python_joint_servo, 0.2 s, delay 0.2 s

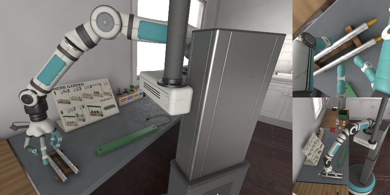R joints -74 73 64 0 43 134, 242 631 85, 0 0 -100, 50 -87 0, 56, tips 0 -36 147, 112 -36 130, 21 29 147, -21 29 147, -112 -36 129. Torso joints 877. Base. Camera -424 415 547, 87 -35 -35, -36 -93 4
arm.servo_j([-1.290, 1.280, 1.111, -0.001, 0.748, 2.343])
arm.gripper.move(0.056)
arm.move_thumb(0.000, -0.036, 0.147)
arm.move_index(0.112, -0.036, 0.130)
arm.move_middle(0.021, 0.029, 0.147)
arm.move_ring(-0.021, 0.029, 0.147)
arm.move_little(-0.112, -0.036, 0.129)
torso.move(0.877)
base.move(0.000, 0.000, 0.000)

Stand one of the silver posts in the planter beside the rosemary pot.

arm.servo_j([-1.290, 1.325, 1.077, -0.001, 0.738, 2.343])
arm.gripper.move(0.045)
arm.move_thumb(0.000, -0.030, 0.147)
arm.move_index(0.113, -0.037, 0.129)
arm.move_middle(0.018, 0.025, 0.147)
arm.move_ring(-0.019, 0.026, 0.147)
arm.move_little(-0.113, -0.036, 0.129)
